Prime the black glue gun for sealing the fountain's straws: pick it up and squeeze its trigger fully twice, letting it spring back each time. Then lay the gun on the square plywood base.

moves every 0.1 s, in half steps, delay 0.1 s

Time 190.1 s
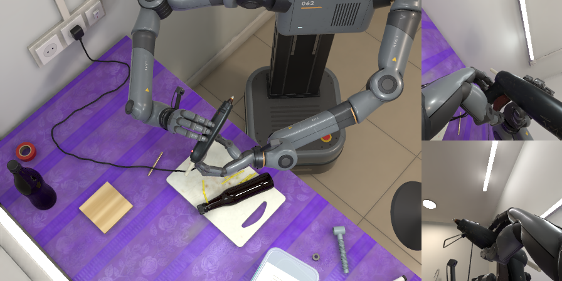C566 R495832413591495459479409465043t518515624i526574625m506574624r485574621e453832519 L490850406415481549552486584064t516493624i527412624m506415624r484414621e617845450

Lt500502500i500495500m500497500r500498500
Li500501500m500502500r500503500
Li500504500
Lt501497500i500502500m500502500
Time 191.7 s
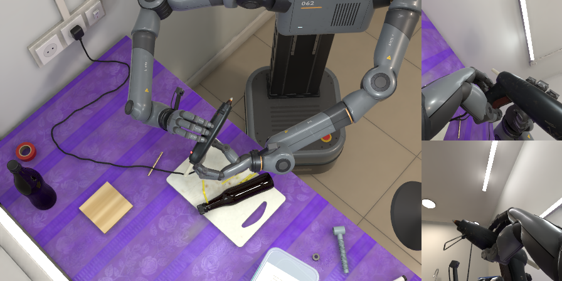C566 R494833412591495459479409465043t516515624i526574624m506574624r485575621e453833519 L488851403416480550553487584047t516485623i526421625m506422623r485421621e613844451

L499504494t504466491m500513498r500506500e494490497
Ri499482496m500492498r499495499 Lt505466491i499515497m500510498r500506500e496492498
hold
Lr500506499
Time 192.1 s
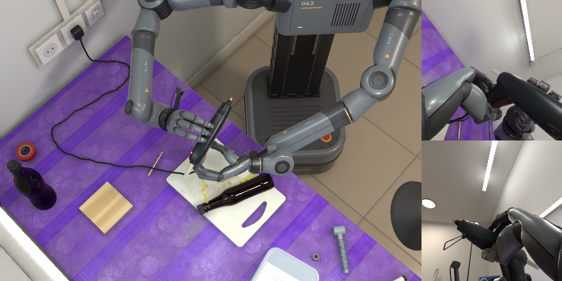C566 R494833412591495459479409464043t516515624i526574624m506574624r485575621e453833519 L488852402416480550553487584042t516484623i526425624m506426624r485425621e612841450

hold
hold
Rr499496499 L503500501t502482497i500507499m500504499r500503500
L506498506t500499500i500499500m500500501r500499500
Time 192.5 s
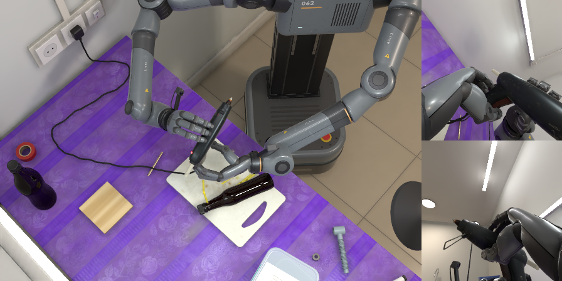C566 R494833412591495459479409464043t516515624i526574624m506574624r485574621e453833519 L488852403416480550553487584042t516485623i526425624m506427624r485425621e612841450

L508496507t499500500m500499500r500499500
L507496508t499496500i500500499m500500499r500499500
L507496508t499494500i500501500m500500499r500499500
Rr499496499 L505496509t499494500i500501500m500499500r500499500
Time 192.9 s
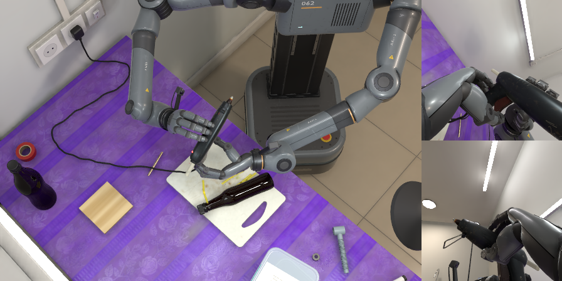C566 R495832413591495459479409465043t517515624i526574624m506574624r485574621e453833519 L489851404415481550552486584057t518495624i527420624m506422624r485421621e615842450

Rt504537489i499481495r499496499 L505494509t498499500i501494501m500493500r499493500
Ri499481495r499497500 L507494508t498504500i501488500m500486500r499489500
Ri499481495r499497500 L506496506t498509500i502484500m500481499r499484499
Ri499481495r499497500 L504498502i502484499m500488500r499489499
